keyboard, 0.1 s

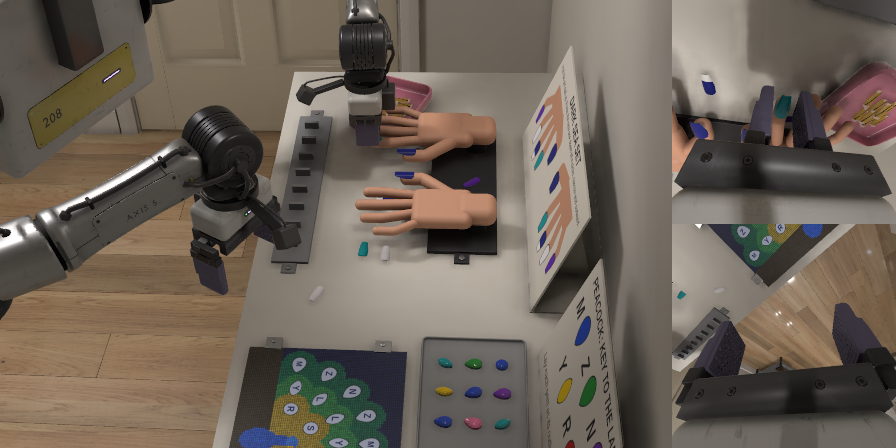R -178 957 1003, 0 100 0, -58 0 -81, 94. L -17 1165 1509, 0 100 0, 7 0 100, 23. Base. Camera 1232, -4 67 74, 100 6 0

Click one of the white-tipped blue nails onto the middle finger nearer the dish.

L> d3 r7 s13
